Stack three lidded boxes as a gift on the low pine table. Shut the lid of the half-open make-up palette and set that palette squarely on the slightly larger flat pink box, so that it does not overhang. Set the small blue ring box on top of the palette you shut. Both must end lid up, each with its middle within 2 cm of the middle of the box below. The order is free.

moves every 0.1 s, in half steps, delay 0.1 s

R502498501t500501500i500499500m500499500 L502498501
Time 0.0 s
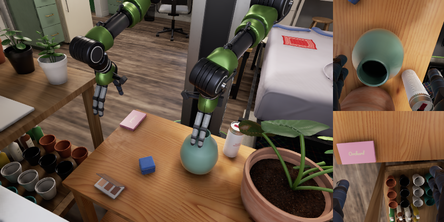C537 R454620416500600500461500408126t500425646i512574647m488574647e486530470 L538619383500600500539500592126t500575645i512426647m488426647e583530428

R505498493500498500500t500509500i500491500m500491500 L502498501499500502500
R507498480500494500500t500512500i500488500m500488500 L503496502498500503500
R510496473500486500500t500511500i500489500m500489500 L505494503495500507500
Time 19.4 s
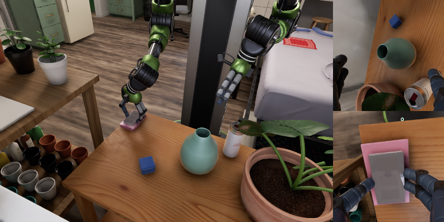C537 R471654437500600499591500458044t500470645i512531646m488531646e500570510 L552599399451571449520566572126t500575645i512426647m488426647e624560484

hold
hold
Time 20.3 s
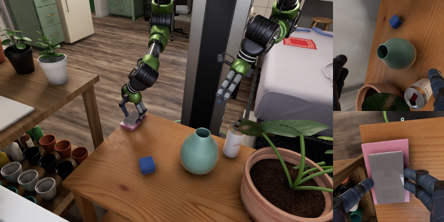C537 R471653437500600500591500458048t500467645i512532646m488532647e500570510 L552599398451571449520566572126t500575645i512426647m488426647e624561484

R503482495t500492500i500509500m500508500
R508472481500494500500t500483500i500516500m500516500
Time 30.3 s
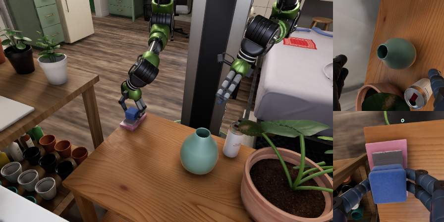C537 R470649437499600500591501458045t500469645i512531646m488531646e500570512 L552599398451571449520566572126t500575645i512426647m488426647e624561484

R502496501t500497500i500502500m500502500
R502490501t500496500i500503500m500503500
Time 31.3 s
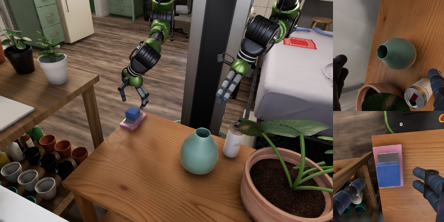C537 R472634441499600500591501458078t500452645i512547647m488547647e500568518 L552599398451571449520566572126t500575645i512426647m488426647e624561484

R528444557
R526464553
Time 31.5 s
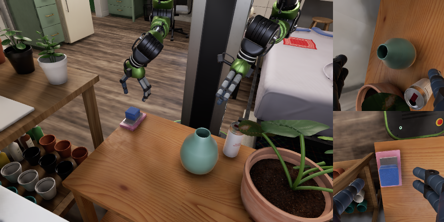C537 R474627445499600500591501458079t500452645i512547647m488547647e500566523 L552599398451571449520566572126t500575645i512426647m488426647e624561484

R522480542
R513490526
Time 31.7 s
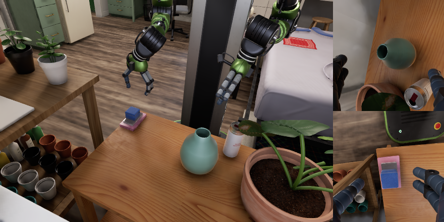C537 R477623450499600500591501458079t500452645i512547647m488547647e499564528 L552599398451571449520566572126t500575645i512426647m488426647e624561484

hold
hold
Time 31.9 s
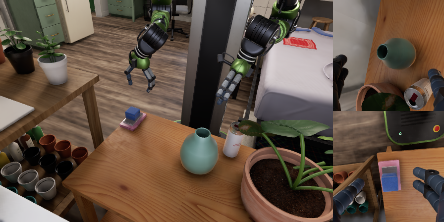C537 R478622453499600500591501458079t500452645i512547647m488547647e498563531 L552599399451571449520566572126t500575645i512426647m488426647e624561484

hold
hold
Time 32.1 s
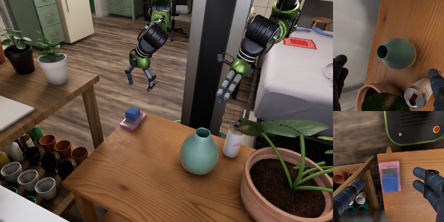C537 R478622453499600500591501458079t500452645i512547647m488547647e498562532 L552599398451571449520566572126t500575645i512426647m488426647e624561484

hold
hold
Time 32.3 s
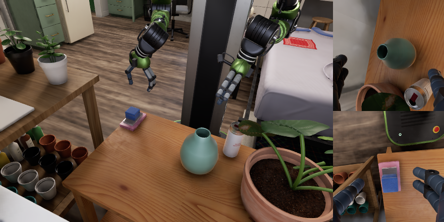C537 R478622453499600500591501458079t500452645i512547647m488547647e498562532 L552599398451571449520566572126t500575645i512426647m488426647e624561484

hold
hold
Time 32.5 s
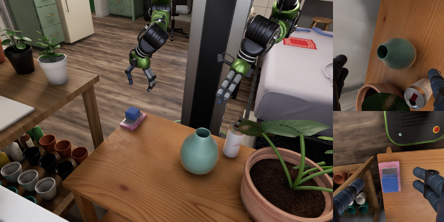C537 R478622453499600500591501458079t500452645i512547647m488547647e498562531 L552599398451571449520566572126t500575645i512426647m488426647e624561484

hold
hold
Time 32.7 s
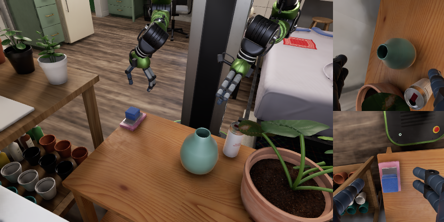C537 R478622453499600500591501458079t500452645i512547647m488547647e498562531 L552599398451571449520566572126t500575645i512426647m488426647e624561484

done
